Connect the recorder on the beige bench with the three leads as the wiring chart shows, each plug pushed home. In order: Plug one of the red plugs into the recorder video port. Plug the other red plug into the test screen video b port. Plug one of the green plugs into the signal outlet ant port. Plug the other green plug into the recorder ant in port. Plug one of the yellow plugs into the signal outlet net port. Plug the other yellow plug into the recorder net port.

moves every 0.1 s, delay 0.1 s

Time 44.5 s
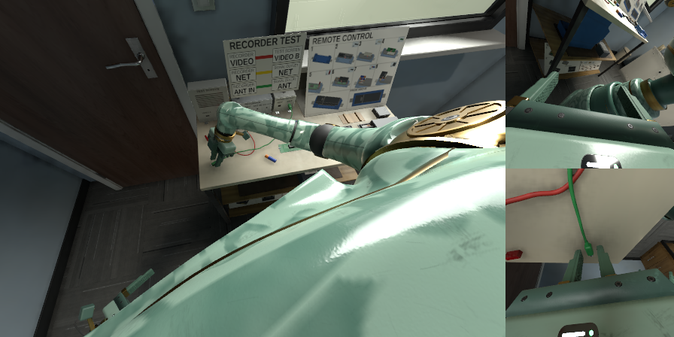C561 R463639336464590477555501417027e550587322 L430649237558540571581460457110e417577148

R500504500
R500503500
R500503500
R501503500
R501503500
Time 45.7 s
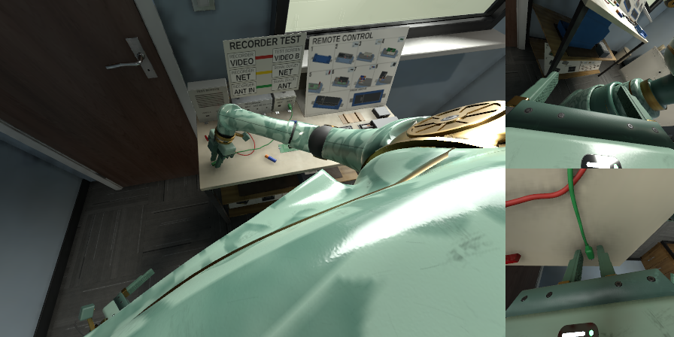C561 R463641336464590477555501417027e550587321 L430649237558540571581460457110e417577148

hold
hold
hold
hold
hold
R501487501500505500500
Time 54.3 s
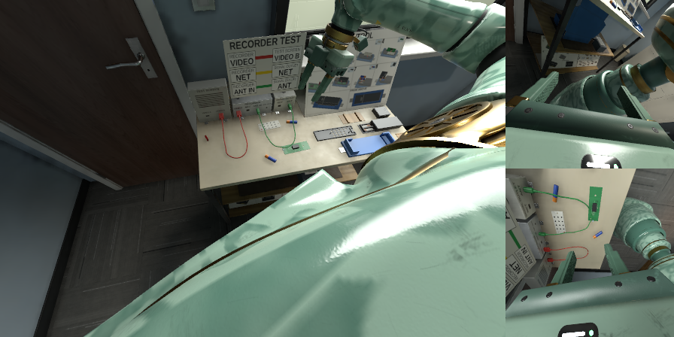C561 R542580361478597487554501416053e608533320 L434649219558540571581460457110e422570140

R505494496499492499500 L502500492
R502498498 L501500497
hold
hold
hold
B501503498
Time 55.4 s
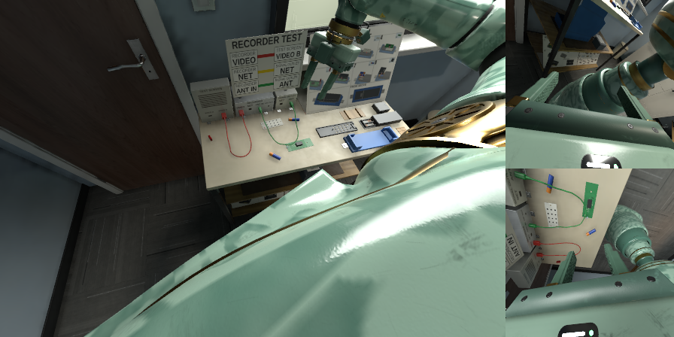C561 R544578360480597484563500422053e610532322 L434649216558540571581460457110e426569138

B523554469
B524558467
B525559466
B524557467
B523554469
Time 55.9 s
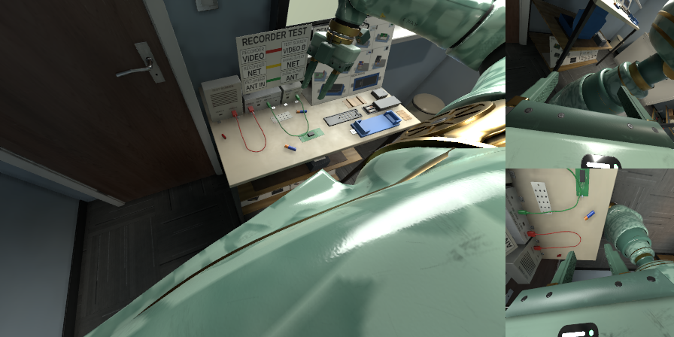C561 R544578360480597484563500422053e611532323 L435649216558540571581460457110e428569139

B520548472
B517541476
R502500500 B513531482
B508521488
B504510495
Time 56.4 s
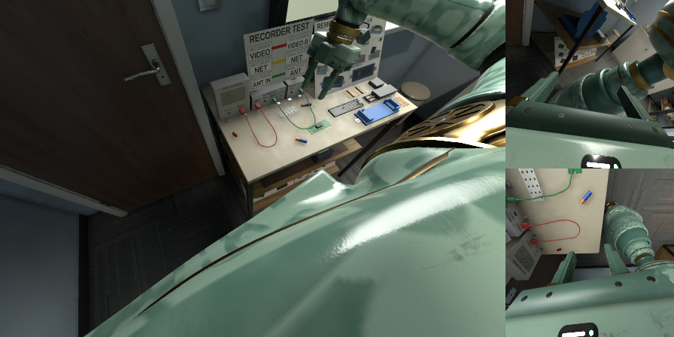C561 R545578360481597484563500422053e610532321 L435649216558540571581460457110e426569139

B503505498
B506508496
B512514492
B518519488
B523525485
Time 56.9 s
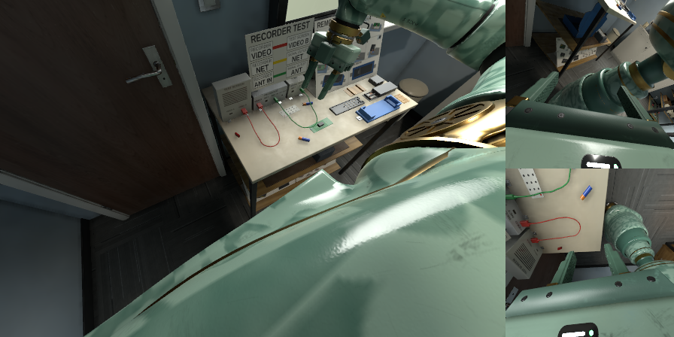C561 R544578360480597484563500422053e609532321 L435649216558540571581460457110e425569138

B527530483
B529533481
B532536479
B534538478
B535539478
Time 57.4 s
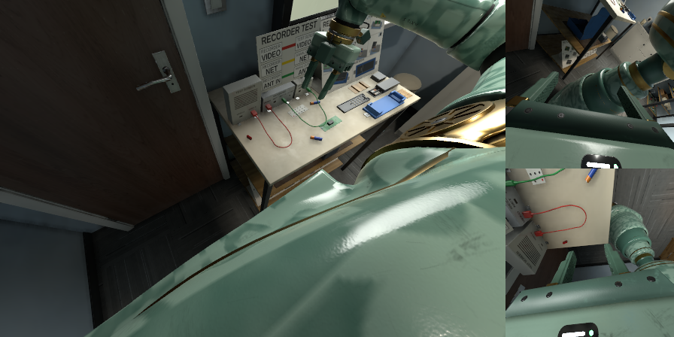C561 R544578360480597484563500422053e610532321 L435649216558540571581460457110e427569138

B534537479
B531535480
B529533481
B526529483
B521524487
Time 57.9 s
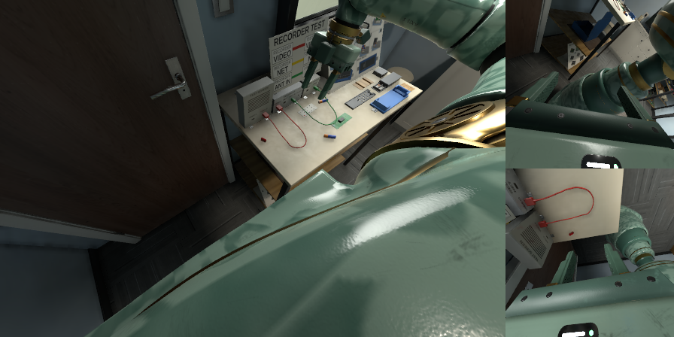C561 R544578360480597484563500422053e610532321 L435649216558540571581460457110e426569138

B516519490
B510512493
B505505497
B503502499
B504502499
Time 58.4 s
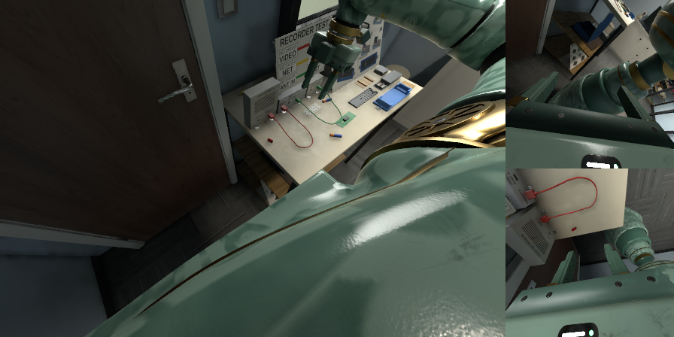C561 R544578360481597484563500422053e609532320 L435649216558540571581460457110e424569139

B508503499
B512505498
B515506497
B519507496
B521509496
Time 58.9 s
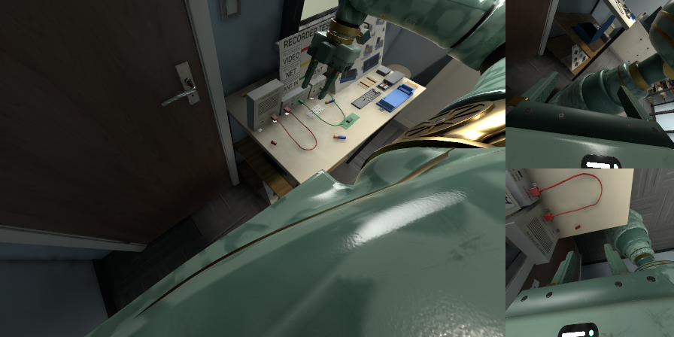C561 R544578360480597484563500422053e609532320 L435649216558540571581460457110e424569138

B524510496
B528511495
B530512494
B532513494
B534514494
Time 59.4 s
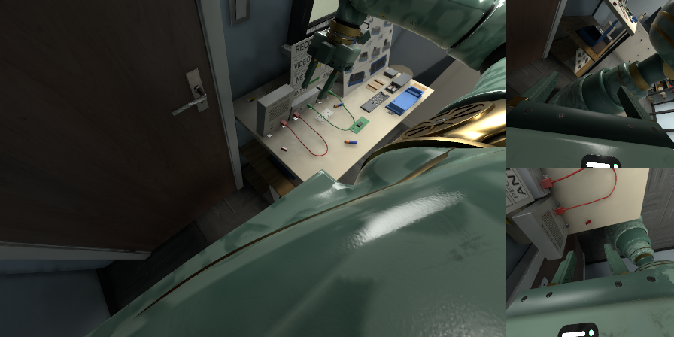C561 R544578360480597484563500422053e610532319 L435649216558540571581460457110e425569137

B535515493
B535515493
B537515493
B537515493
B537515493
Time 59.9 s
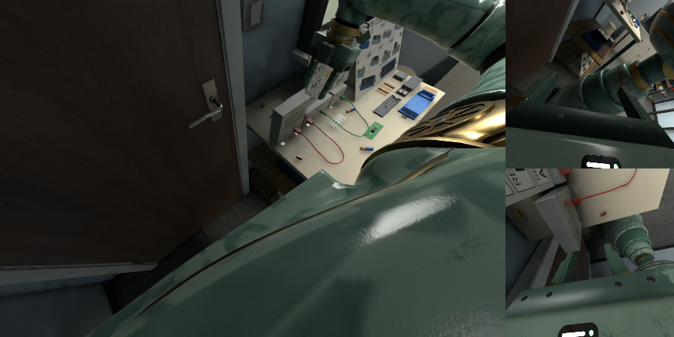C561 R544578360480597484563500422053e610532319 L435649216558540571581460457110e425569137

B536515493
B534514494
B533514494
B532513494
B529512495
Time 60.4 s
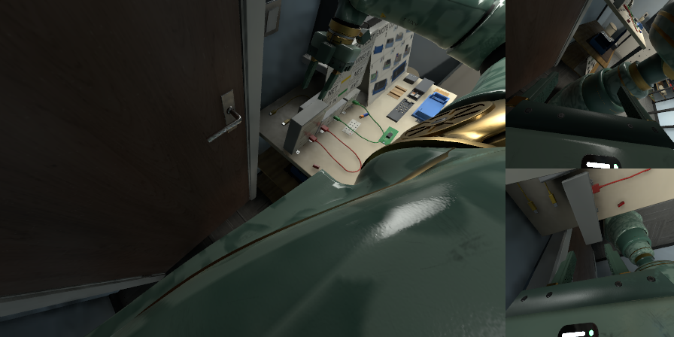C561 R544578360480597484563500422053e610532319 L435649216558540571581460457110e425569137

B527512495
B525510495
B522509496
B519508497
B515506497
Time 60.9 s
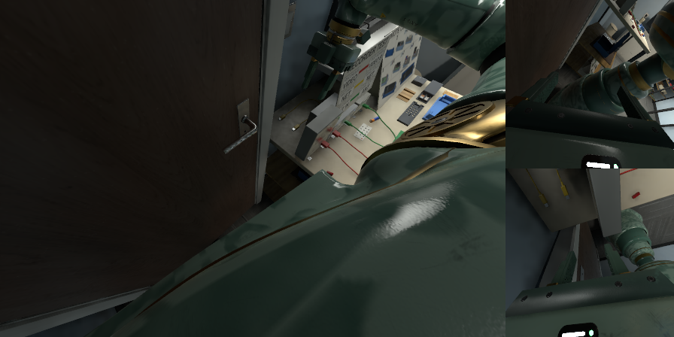C561 R544578360480597484563500422053e609532319 L435649216558540571581460457110e425569138

B511505498
B508503498
hold
hold
hold
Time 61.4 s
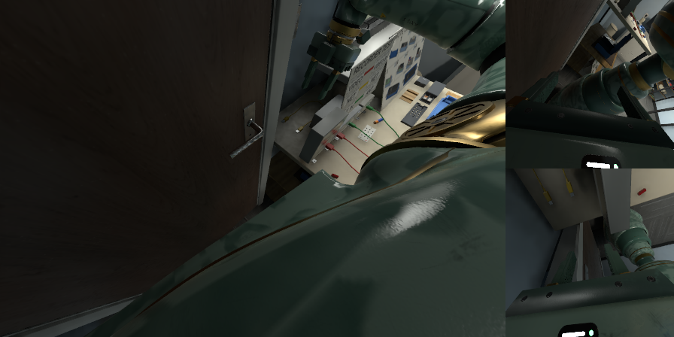C561 R544578360481597484563500422053e609532320 L435649216558540571581460457110e424569138

hold
hold
hold
hold
R497509504501499499497
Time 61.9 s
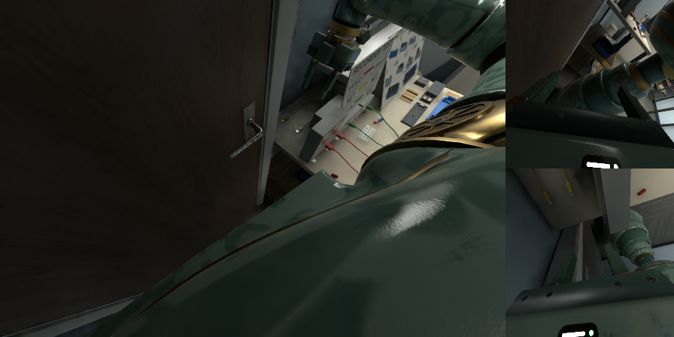C561 R544578360480597484563500422053e609532320 L435649216558540571581460457110e423569139

R493520510502498499500
R489530516502497498500
R488535519502497498500
R487539520503497498500
R488541520504497498500
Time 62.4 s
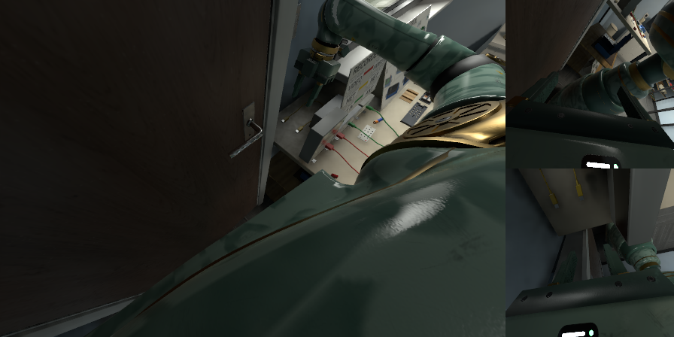C561 R540592367484598486566500425050e602546325 L435649216558540571581460457110e423569138

R492542521503498498500
R497543521
R500543521
R503542522502500500500
R506538526
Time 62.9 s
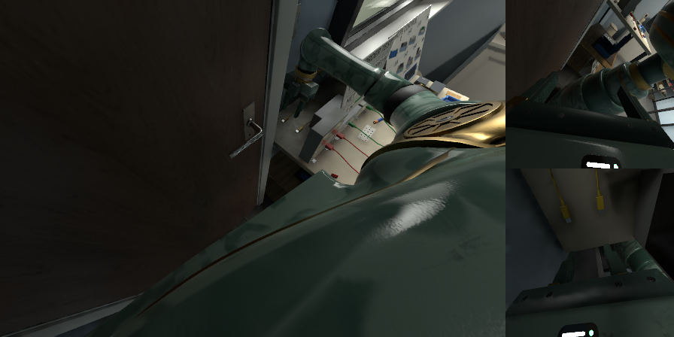C561 R537616378486598487569500427050e589562327 L435649216558540571581460457110e423569138

R508535529
R508530528
R508524525
R506516519
R505509512
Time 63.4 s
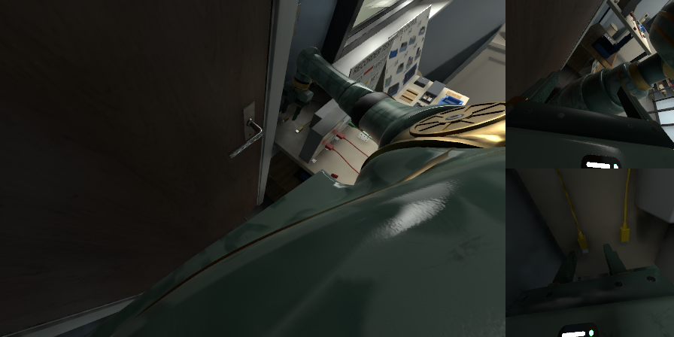C561 R541633392486598487569500427050e574570331 L435649216558540571581460457110e423569138

R503504506
hold
hold
hold
R501502501
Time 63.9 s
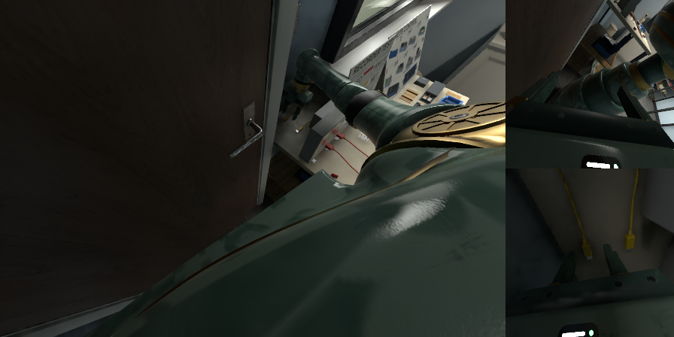C561 R542635394486598489569501427050e571570332 L435649216558540571581460457110e423569139

R501504500
R500505500
R500505500
R500504500
R501504500500501499500
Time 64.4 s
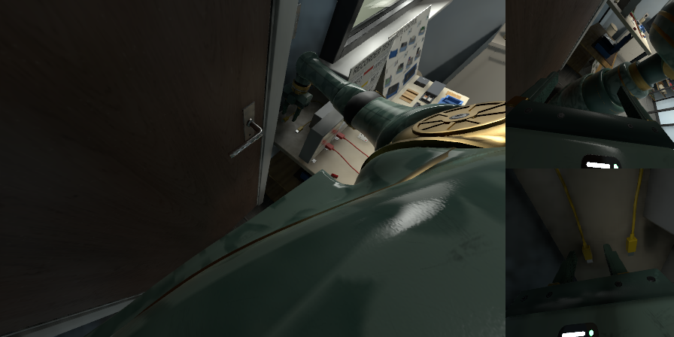C561 R542637394486598489569501427050e570570332 L435649216558540571581460457110e424569139

R501505500
R500505500
R500505500
R500505500
R500504500
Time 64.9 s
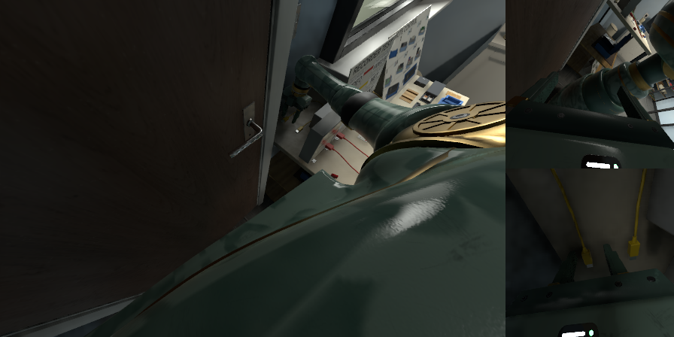C561 R542640394487599489568500427050e568571332 L435649216558540571581460457110e423569139

R500503500
R500503499
R500500500
hold
hold
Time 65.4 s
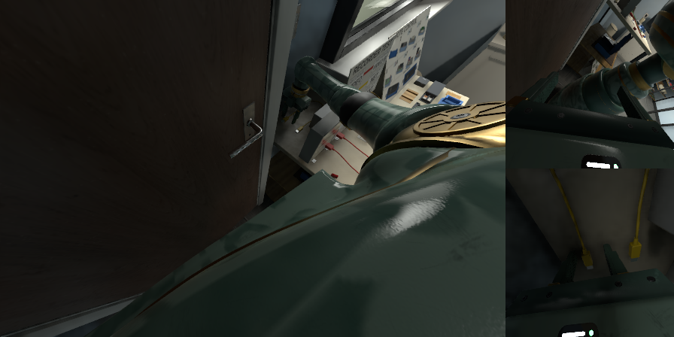C561 R542641395487599489568500427050e567571333 L435649216558540571581460457110e423569139

hold
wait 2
R500500499500500500460
R500500499500500501460
R499500500501500501471
R500500500
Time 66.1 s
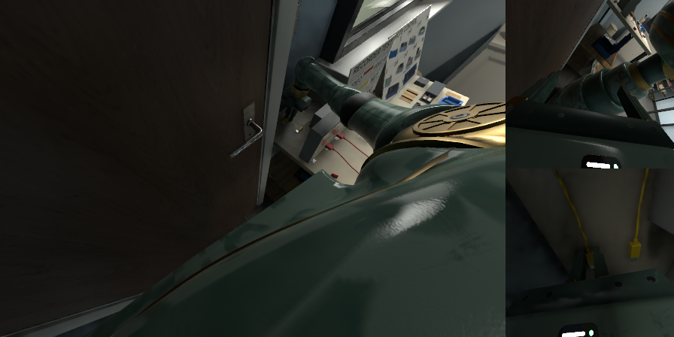C561 R542641394487598489568501427014e568571332 L435649216558540571581460457110e423569139

R500500500500500500500
hold
hold
R498488496
R496475490
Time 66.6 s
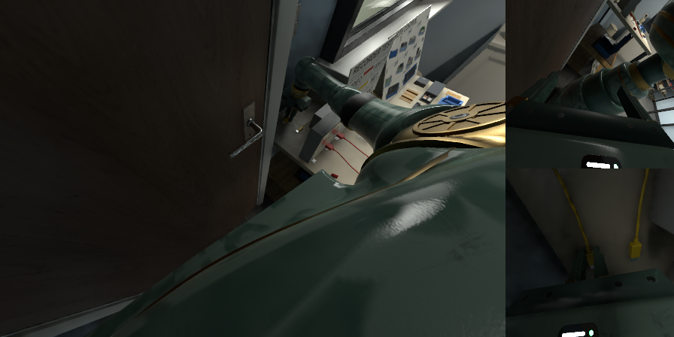C561 R542640394487598489568501427014e568571332 L435649216558540571581460457110e424569139

R494465482
R492461475
R491458472499501500500
R491456472
R494455477498503499500
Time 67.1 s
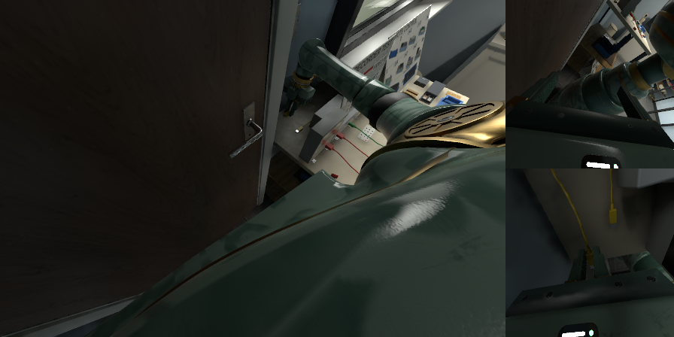C561 R538620383487599491567502426014e583567328 L435649216558540571581460457110e423569139

R496451482499506498500
R497449487500508498500
R498449490500508498500
R499448492500510498500
R499447493500513500500
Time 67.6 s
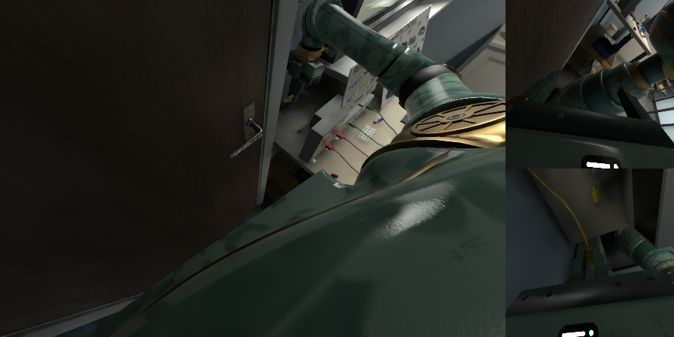C561 R535593375489599494557501418014e592553330 L435649216558540571581460457110e423569139

R498448495500517503500
R497447497499522506500
R497447498499526509500
R497448499499528510500
R497448500499528510500
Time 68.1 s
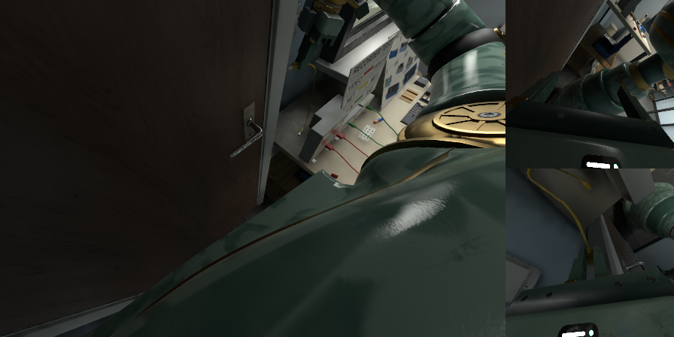C561 R534564373478598500520505402014e597539331 L435649216558540571581460457110e424569139

R497447501499528511500
R497447502499528511500
R497447502500527511500
R497448501502524512500
R497446502504520513500
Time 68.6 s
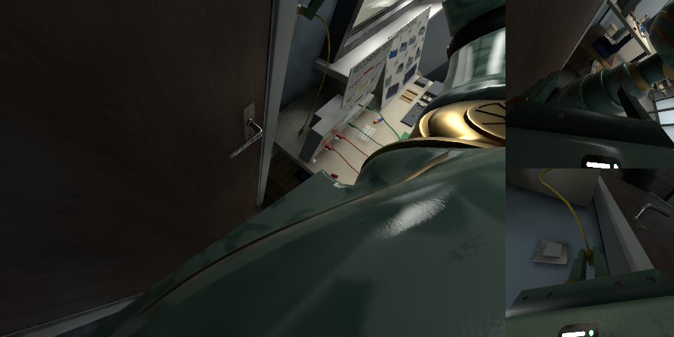C561 R532535374462591516467503406014e598530330 L435649216558540571581460457110e423569139

R497446502507515514500
R496446502509513514500
R497447503510512514500e492492505
R497445503511511515500e491492506
R497445503511511514500e488489506
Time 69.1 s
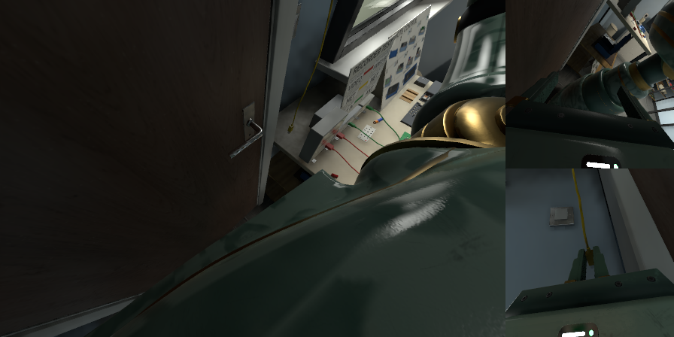C561 R531504376448575541441503419014e595523332 L435649216558540571581460457110e423569139

R498445502511511514500e487487507
R499450502510510513500e487487506
R499456502509509511500e487489506
R499469502507506508500
R499480501505504505500
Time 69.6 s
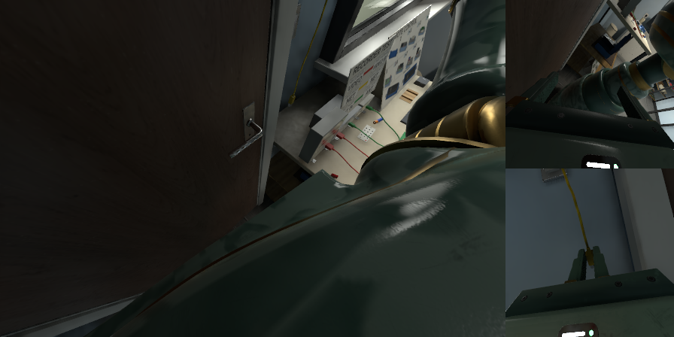C561 R530478377442553562427501432014e588517336 L435649216558540571581460457110e423569139

R500490501
R500497500501501501500
R500500500
hold
hold
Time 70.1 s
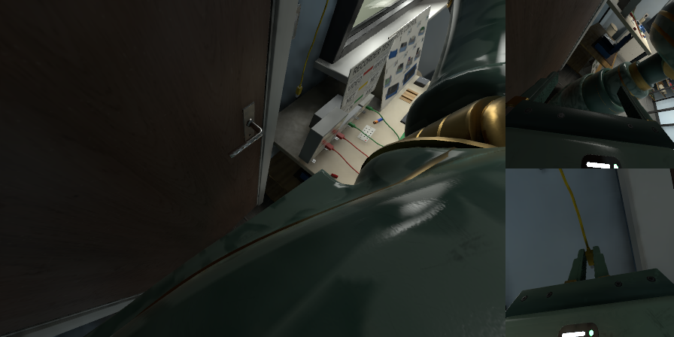C561 R530474377443548566425500434014e587515336 L435649216558540571581460457110e423569139

hold
hold
hold
hold
hold
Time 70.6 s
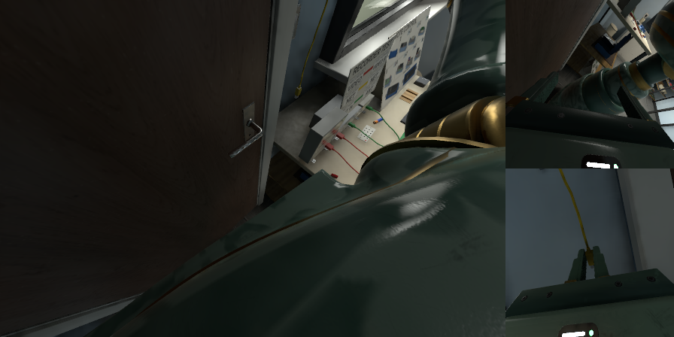C561 R529474377443548566425500434014e586515336 L435649216558540571581460457110e423569139

hold
hold
hold
hold
hold
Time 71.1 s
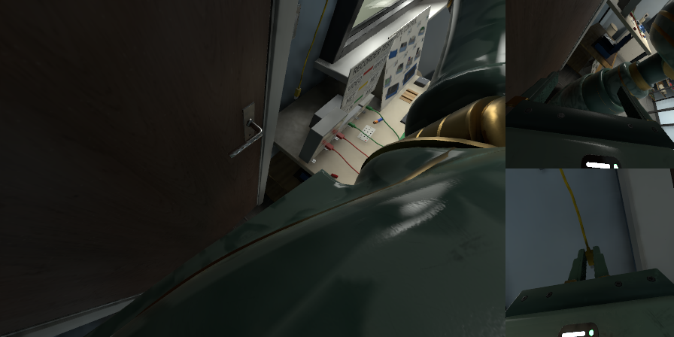C561 R529474377443548566425500434014e586515336 L435649216558540571581460457110e423569139

hold
hold
hold
hold
hold
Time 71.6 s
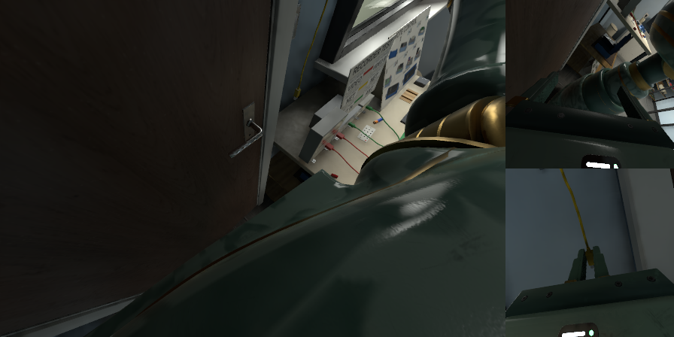C561 R529474377443548566425500434014e587515336 L435649216558540571581460457110e423569139

hold
hold
hold
hold
hold
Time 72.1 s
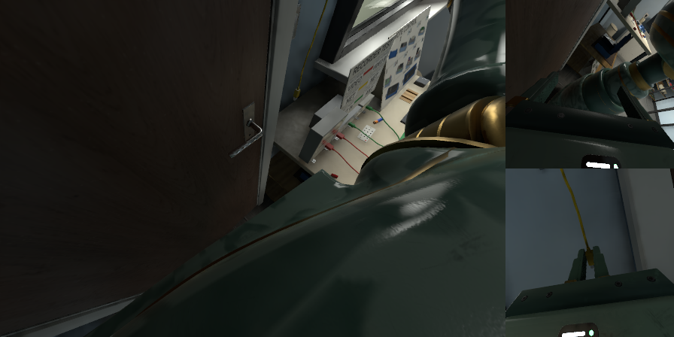C561 R529474377443548566425500434014e587515336 L435649216558540571581460457110e423569139

hold
hold
hold
hold
B496498501
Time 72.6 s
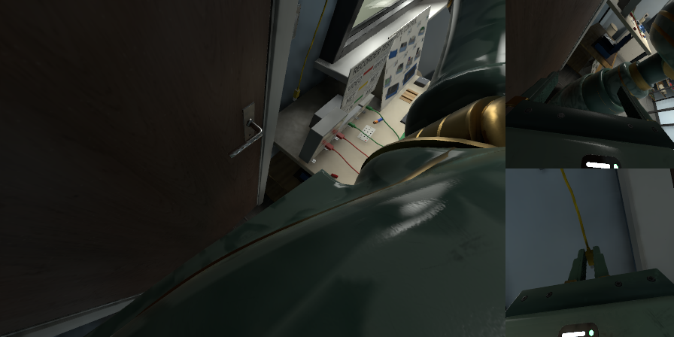C561 R529474377443548566425500434014e587515336 L435649216558540571581460457110e423569139

B489496503
B482493505
B475490507
B468488509
B462485511
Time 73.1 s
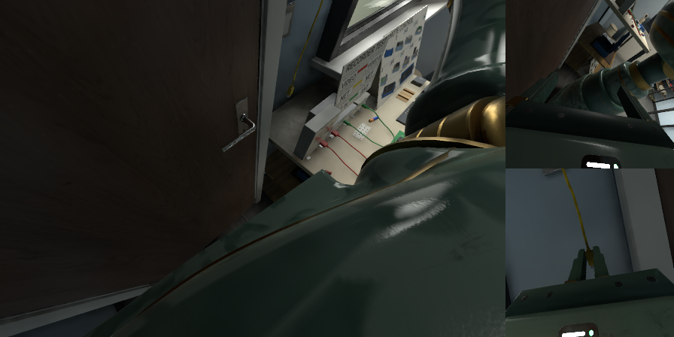C561 R529474377443548566425500434014e586515337 L435649216558540571581460457110e422569140

B457482512
B454481513
B450480514
B449480514
B448479515
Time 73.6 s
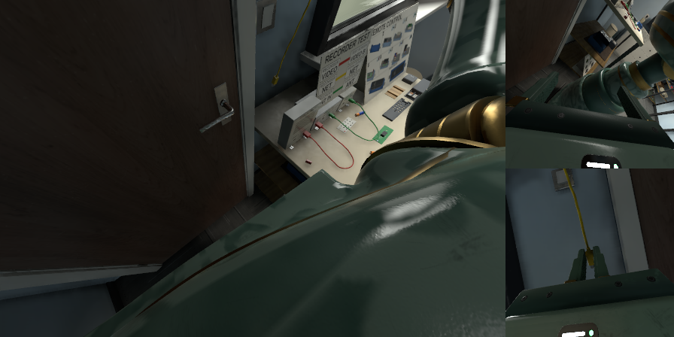C561 R529474377443548566425500434014e585515338 L435649216558540571581460457110e421569141

B448479515
B449480514
B451481513
B457483512
B462485511
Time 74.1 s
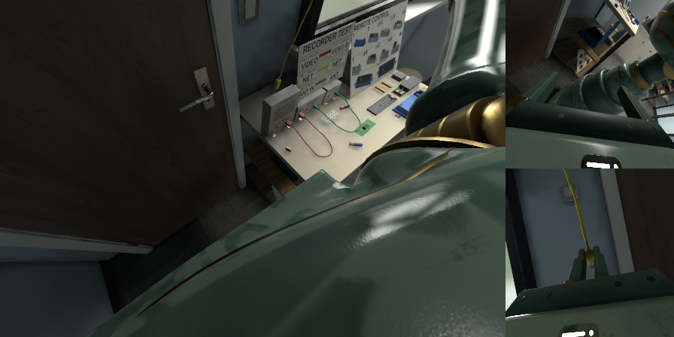C561 R530474377442548566425500434014e584515338 L434649216558540571581460457110e421569141

B467487509
B473489507
B479492506
B488495504
B495498501
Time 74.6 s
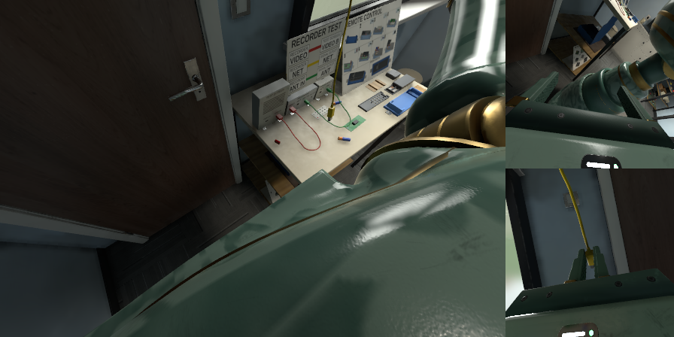C561 R530474377442548566425500434014e585515337 L434649216558540571581460457110e422569140

B497497501
B494493503
B489489505
B485484507
B481480510
